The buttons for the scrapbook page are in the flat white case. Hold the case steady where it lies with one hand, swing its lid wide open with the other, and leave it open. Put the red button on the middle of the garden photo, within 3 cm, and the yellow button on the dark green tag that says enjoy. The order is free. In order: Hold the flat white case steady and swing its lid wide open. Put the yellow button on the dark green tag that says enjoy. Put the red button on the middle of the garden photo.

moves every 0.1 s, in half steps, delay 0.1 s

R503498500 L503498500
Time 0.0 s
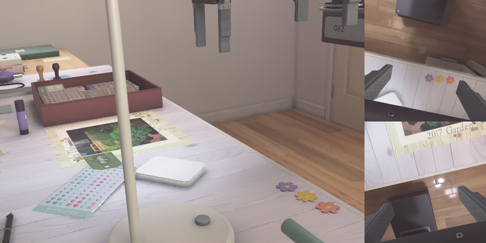C518 R516537510500600500460500592110e567435526 L560517440500600500540500408110e619426449

R498500491497504500500 L501508502506492501500
R493502480493508500500 L496522505514482499500
R486504463486514501500 L490540507524468499500
R479504451481518501500 L484554509534456499500
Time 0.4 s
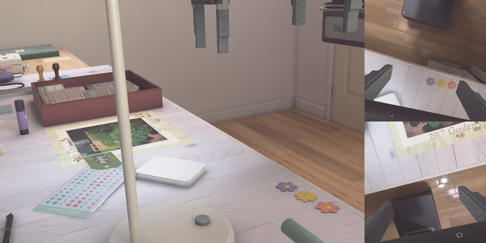C518 R515537507500600497464503593110e567435526 L559520441500600507548506412110e617426448

R477504445478522501500 L480560510539450499500
R476504443477524502500 L473558510542448499500
R476504443477524502500 L466554508540448500500
R476504443477522502500 L459550505540448500500
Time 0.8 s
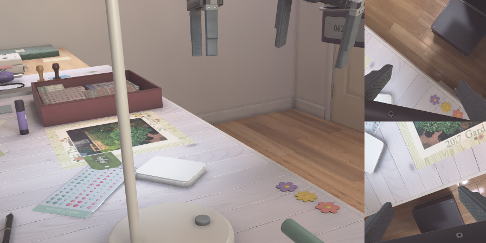C518 R509538495498598482479517596110e564438525 L554533443494594533575526439110e609432440

R476504443477522502500 L454546502540448500500
R473504443477524502500 L448542501540446500500
R474504445477524502500 L443536497540446500500
R474502445477522502500 L439532495540448500500
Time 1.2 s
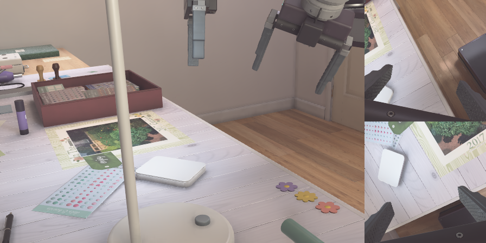C518 R504540483493594468495532595110e561441523 L544543444478582554591537481110e600442430

R474502445477522502500 L435526493540448500500
R474502445477524502500 L432520493540446500500
R474502445477524502500 L430514489540446500500
R472500446475522503500 L428510486540446500500
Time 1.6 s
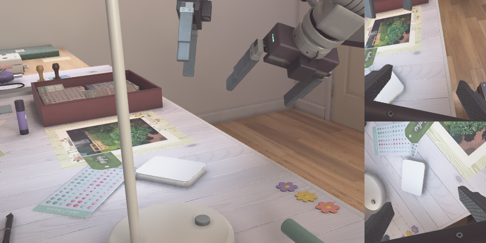C518 R498541470485587453512548587110e558445520 L528549441454562563589533532110e593456420

R472500446475522503500 L428506486540446500500
R471500447477524502500 L427504485540446500500
R471498447477524502500 L425502483540446500500
R471498447477524502500 L427498482540446500500
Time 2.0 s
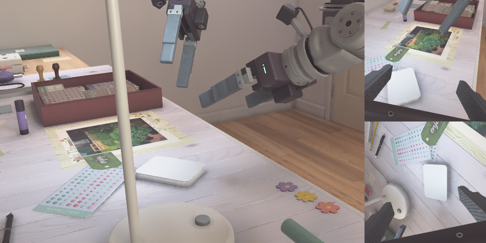C518 R492541460477580444523560576110e556448518 L515550438434547558573520566110e590464418

R476498453480520503500 L435496483536452501500
R480496463484516502500 L449496485528462501500
R486496478488510501500 L468496491518476501500
L486494498508488501500
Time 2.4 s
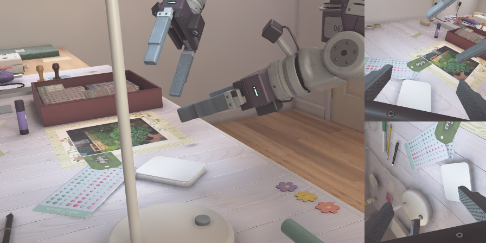C518 R487541451468572438532569564110e554452514 L502551434418535545549501587110e586471419

R502498499498502501500
hold
hold
R501498502
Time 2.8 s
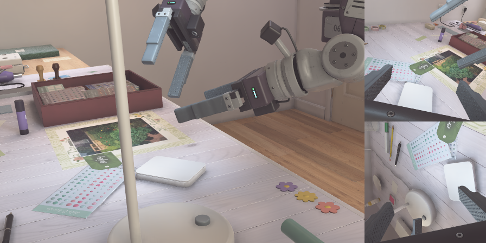C518 R487541450467571438533570563110e554452514 L501550434417534543546500589110e586471420

hold
L502496503
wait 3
R503500500 L501500502
R503508500e497512500 L501508502e500510500
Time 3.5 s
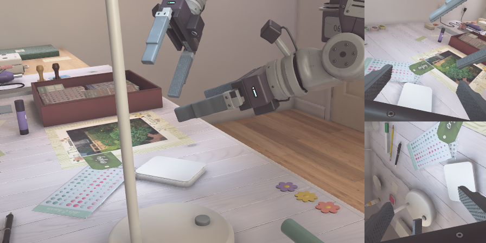C518 R487541450467571438533570563110e554452514 L501550435417534543546500589110e586471420

R501524502e498528501 L502524503e500526500
R501540502e497542500 L503540500e500542500
R501550502e496550498 L503550500e497552500
R503548500e496548498 L500548500e497550500
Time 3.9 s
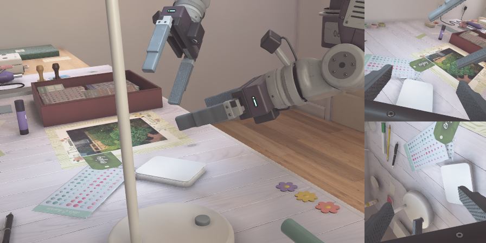C518 R487548450467571438533570563110e554460514 L501556435417534543546500589110e585479420

R503542500e497544500 L501540502e498544501
R504538502e500542500 L501538502e500540500
R502540503e500544500 L503540500e500542500
R501540502e500546500 L503540500e500544500
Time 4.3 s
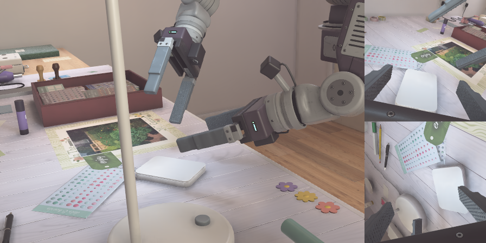C518 R487556450467571438533570563110e554467514 L501565435417534544546500589110e585485420

R500536500e501544502 L501534502e501538502
R503522500e504532502 L501522502e502528503
hold
hold
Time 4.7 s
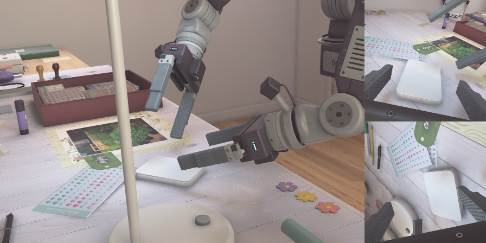C518 R487564450467571438533570563110e554475514 L501572435417534543546500589110e586493420

hold
hold
hold
R497506500 L496506501500500500497
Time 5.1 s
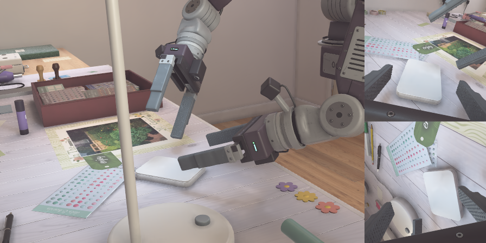C518 R487563450467571438533570563110e554475514 L501572435417534543546500589110e586493420

R493514498 L490512503
R489524496 L485520506
R488528494498500501500 L483526507500500500496
R488530491 L486532508
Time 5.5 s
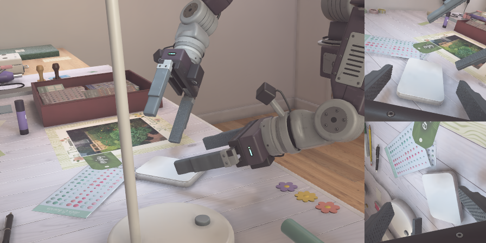C518 R485567449468571438533570563110e552479513 L499575436417534544546500589110e584498421

R490530490 L490532507
R494524489 L494528505497500500497
R497518492 L497520502
R499508496 L501510502500500500497
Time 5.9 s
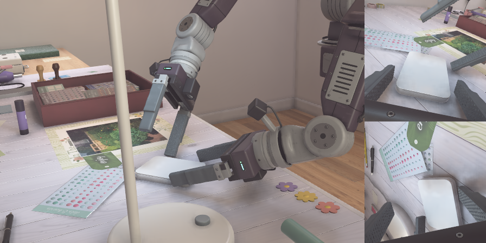C518 R483573447467571437533571563110e550484511 L496581437417535544547500588103e582503421

hold
hold
L502500499500500500497
hold
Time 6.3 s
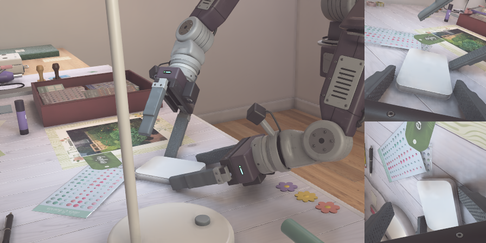C518 R483574447467571437533571563110e550485511 L496583437417534544547500588100e582504421

L501498502500500500497
L501498502
L501498502500500500497
hold
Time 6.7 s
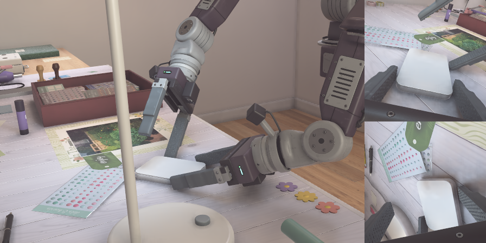C518 R483574447467571437533571563110e550485511 L496583437417535544547500588094e582505421

L503498500500500500497
hold
L502498499500500500497
L500498500
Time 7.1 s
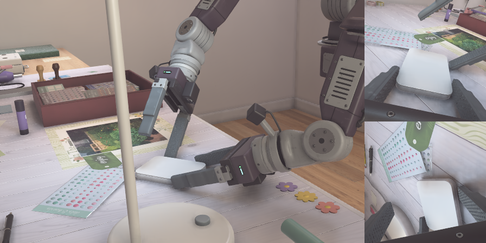C518 R483574447467571437533571563110e550485511 L496583437417535544547500588088e582504421

hold
hold
hold
R496500491 L503500500
R491498482 L503502500
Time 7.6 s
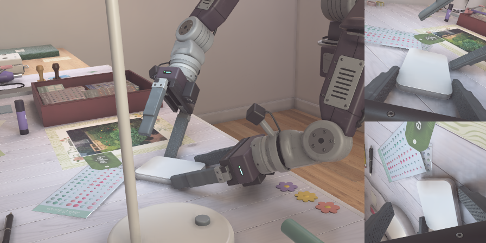C518 R483574447467571437533571563110e550485511 L496583437417535544547500588088e582505421

R493492483
R496486491 L501502502
R498474494
R499466496
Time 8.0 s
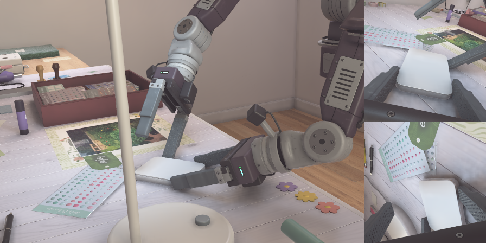C518 R482573444468571438533570563110e549486510 L496583436417534543546500589088e582505421

R502460493
R507456490 L505502506499502498508
R517452485
R524452482
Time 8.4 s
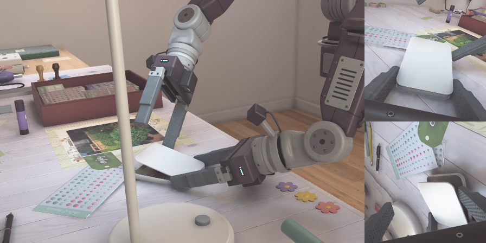C518 R482567444467571438533570563110e551482510 L496583436416534543545500589088e582505421

R532454479 L505504506
R538458477
R541464475
R544470475 L504504505
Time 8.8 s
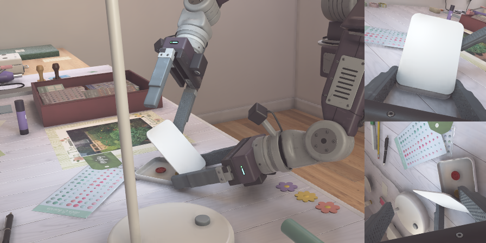C518 R488558440467571438532570563110e557475510 L496583436416534543546500589089e582504421

R547476476
R549484476 L504502502
R549494476 L504502502500500500500
R549500476
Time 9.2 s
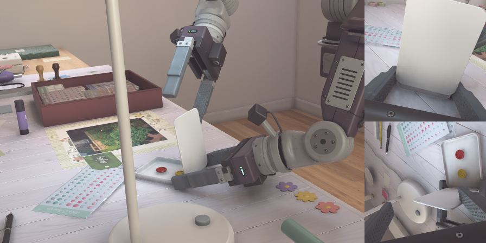C518 R498553434467571437533571563110e564468507 L497583436417534544546500589089e582505421

R546506478 L504502502
R542510479 L504502502499500498508
R533512483 L504502502499500498508
R526512488
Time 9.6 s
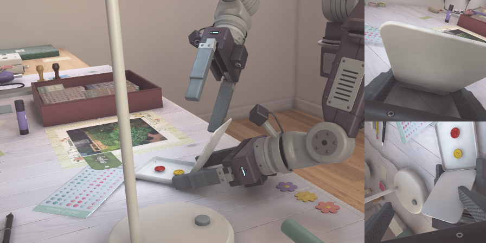C518 R506554430467571437533571563110e568467505 L497583436417534543546500589088e582505421

R516508495 L503502500
hold
hold
hold
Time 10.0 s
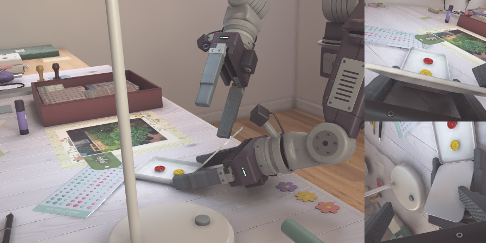C518 R510556428467570437532571563110e569467504 L497583436416533544546500589088e582505421

hold
R501498502
hold
hold
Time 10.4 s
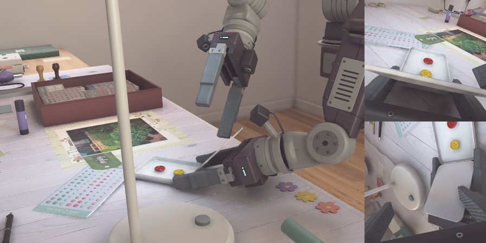C518 R510556428467570437532571563110e569467504 L497583436416534544546500589088e582505421

hold
hold
hold
R502498503 L503502500
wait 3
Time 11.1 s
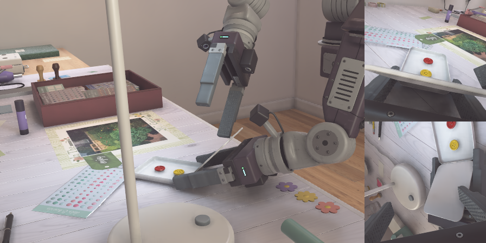C518 R510556429467571437533571562110e569467504 L497583436417534544546500589088e582505421

L503502500499500498520
hold
hold
hold
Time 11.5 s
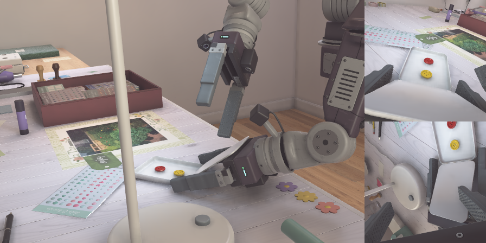C518 R510556428467571437533571563110e569467504 L497583436417534543546500589108e582505421

R498498504501496502500 L513500498
R489498508504490505500 L531498487
R477500512507480510460 L545498480
R470506517512472513460 L549498476
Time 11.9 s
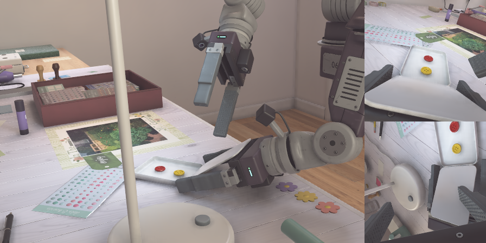C518 R508556429469571437528570565110e568467504 L501583434417534543546500589108e583503420

R464512519518468514460 L551490475
R463520520523466515460 L553476474
R464528519529464516461 L556462471
R467532517533464518500 L559450472
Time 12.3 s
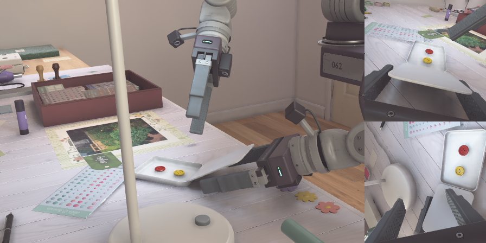C518 R500559433476577441503562579070e562472505 L512580428417535543546500589108e588499414

R472536516537466523500 L560444471
R473540515541468525500 L560440471
R475544513545470527500 L562440469
R478546514547474527500 L561440468
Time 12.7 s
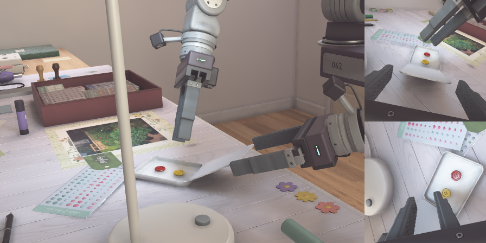C518 R494567435476587457475537590031e557482501 L524569422416535543546500589108e596487409

R483540510545478527500 L548454477
R489532508538482524500 L523476491
R495520506527488517500 L506492501
hold
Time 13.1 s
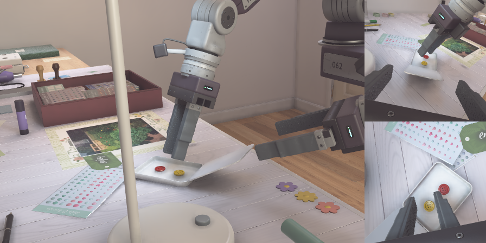C518 R490576437465592480457504590031e558492493 L532562418417535543546500589108e604479407

R501502502
hold
hold
R504504502 L501498502
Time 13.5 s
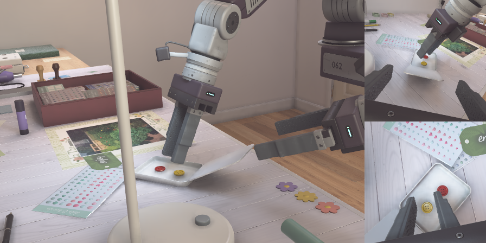C518 R490576437464592482456500590031e559494492 L532562418417535543546500589108e605479407

R506512501
R506522501
R504526502
R501526502
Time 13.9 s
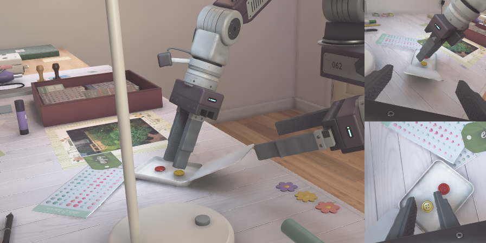C518 R491581437464592482456500590031e559496491 L532562418417535543546500589108e605479407

R501518502
R501508502
R502502503
hold
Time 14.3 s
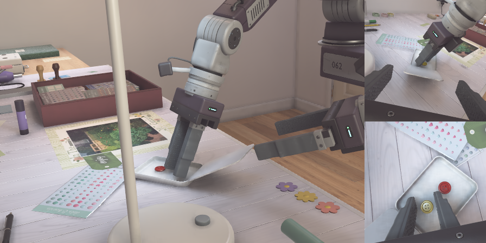C518 R491583437464592482456500590031e558498491 L532562418417535543546500589108e605479407

L501498502
R500500503500500500496
hold
hold
R502498503498500501496
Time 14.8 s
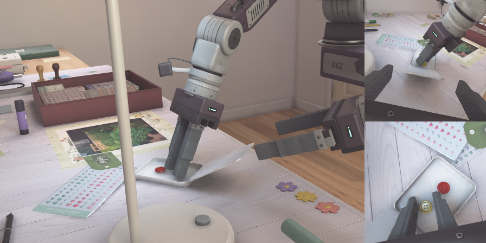C518 R491583437464592482456500590027e558498491 L532562418417535543546500589108e605479407

hold
R501498502500500500496
hold
R501498502500500500496
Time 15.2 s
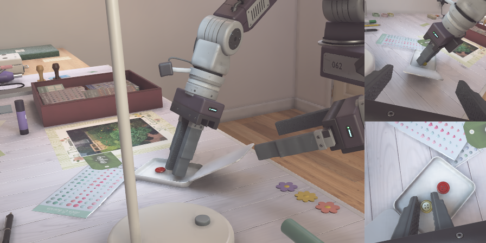C518 R491583437464591482456500590021e558497491 L532562418417535543546500589108e605479407

hold
hold
R501496502
R501488502
R501478502
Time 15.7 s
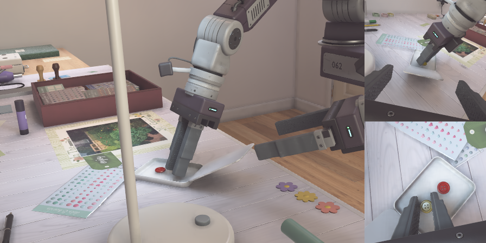C518 R491583437464591482456500590020e558497491 L532562418417535543546500589108e605479407

R501468504
R501462504
R502472503
hold
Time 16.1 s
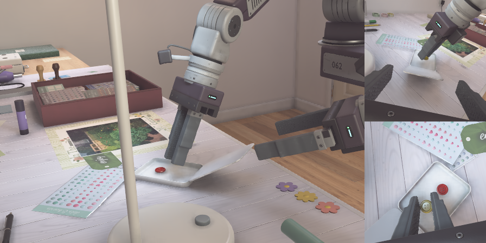C518 R491576437464591482456500590020e559493492 L532562418417535543546500589108e605479407

hold
hold
R479494513498498504500
R455488526496498508500
R431486541492500513500
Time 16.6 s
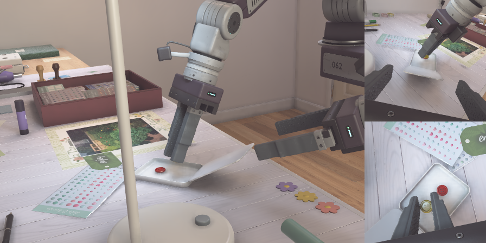C518 R488576439462591481456500590020e557493493 L532562418417534543546500589108e605479407

R414486548490500517500
R406490552491498519500
R405496553491498519500
R405502553491498522500
